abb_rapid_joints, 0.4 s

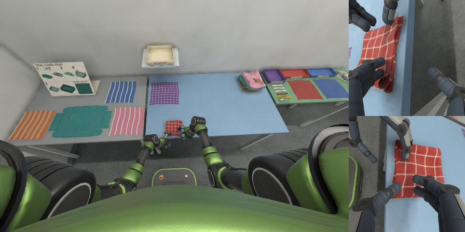R joints -7 -1 79 25 -95 -14, 448 -59 800, 33 54 -78, 91 5 42, 20, tips 0 -19 145, 12 18 147, -12 19 146. L joints -17 -8 75 26 -66 -15, 421 24 747, 55 -52 -65, -76 1 -65, 77, tips 0 47 146, 12 -46 147, -12 -48 146. Torso joints 743. Base. Camera 97 -3 1731, 48 -2 -88, -4 -100 0
T_ROB_R: MoveAbsJ [-7.3,-0.8,79.2,24.9,-95.5,-14.2], vmax, fine, tool0;
T_ROB_R: g_MoveTo 20.0;
T_ROB_R: Set_thumb [0.0,-18.6,145.0];
T_ROB_R: Set_index [11.5,18.3,146.5];
T_ROB_R: Set_middle [-11.5,18.6,146.4];
T_ROB_L: MoveAbsJ [-16.5,-8.3,75.0,25.8,-66.1,-15.2], vmax, fine, tool0;
T_ROB_L: g_MoveTo 77.3;
T_ROB_L: Set_thumb [0.0,47.3,145.8];
T_ROB_L: Set_index [11.5,-46.1,146.8];
T_ROB_L: Set_middle [-11.5,-48.2,146.2];
Set_torso [743.4];
Set_base [0.0,0.0,0.0];

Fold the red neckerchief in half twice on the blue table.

T_ROB_R: MoveAbsJ [-7.3,-0.3,77.5,24.8,-94.1,-14.8], vmax, fine, tool0;
T_ROB_R: g_MoveTo 5.7;
T_ROB_R: Set_thumb [0.0,-12.9,143.0];
T_ROB_R: Set_index [11.5,12.8,144.8];
T_ROB_R: Set_middle [-11.5,13.5,144.7];
T_ROB_L: MoveAbsJ [-16.5,-8.1,74.8,25.8,-66.3,-15.2], vmax, fine, tool0;
T_ROB_L: g_MoveTo 76.7;
T_ROB_L: Set_thumb [0.0,47.5,145.8];
T_ROB_L: Set_index [11.5,-46.2,146.8];
T_ROB_L: Set_middle [-11.5,-45.2,147.2];
Set_base [0.1,0.0,0.0];
